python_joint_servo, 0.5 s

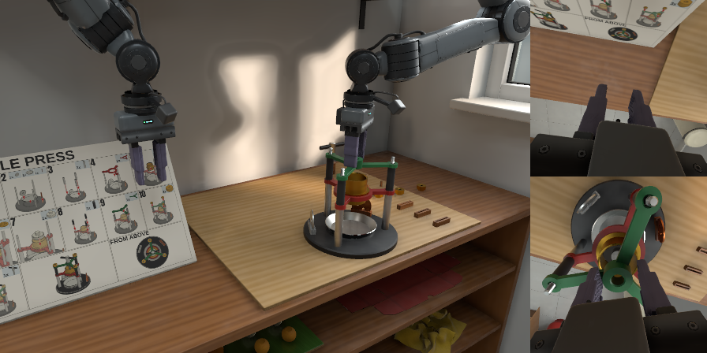R joints -13 34 -76 117 27 -79 22, 81 -79 208, 1 1 -100, 50 -87 0, 46. L joints -31 79 -32 123 -34 -38 102, 141 378 238, 0 0 -100, 0 -100 0, 30. Torso joints 774. Base. Camera -580 556 505, 80 -48 -36, -51 -86 -1
right.servo_j([-0.218, 0.593, -1.328, 2.039, 0.473, -1.388, 0.378])
right.gripper.move(0.046)
left.servo_j([-0.537, 1.374, -0.561, 2.138, -0.597, -0.666, 1.779])
left.gripper.move(0.030)
torso.move(0.774)
base.move(0.000, 0.000, 0.000)

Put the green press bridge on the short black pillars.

right.servo_j([-0.170, 0.646, -1.378, 2.116, 0.461, -1.432, 0.349])
left.servo_j([-0.538, 1.375, -0.561, 2.140, -0.596, -0.666, 1.779])
